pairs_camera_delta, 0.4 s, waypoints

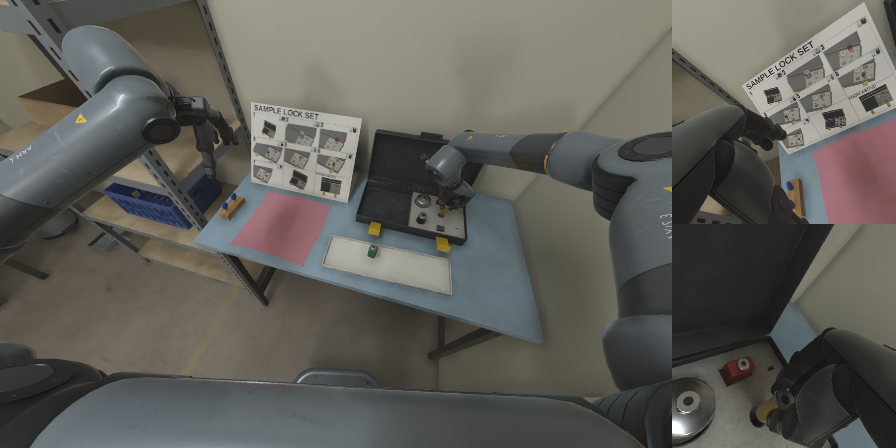R 375 -64 756, -1 61 79, 97 -17 14, 11, tips 16 32 123, 25 61 125, 6 58 124, -14 42 56. L -256 -153 498, 0 61 79, -4 79 -61, 96, tips 17 13 122, 29 -106 123, 6 -107 125, -18 -107 121. Base. Camera 645, 0 -61 -79

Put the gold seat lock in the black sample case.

R: position x=+1 y=+8 z=+7 rotation rx=+1.0 ry=+1.2 rz=-0.9 grip=-11 thumb thumb_x=+2 thumb_y=+15 thumb_z=-5 index index_x=-1 index_y=-10 index_z=-4 middle middle_x=+0 middle_y=-6 middle_z=-3 ring ring_x=+0 ring_y=+0 ring_z=+0 | L: position x=+0 y=+0 z=+0
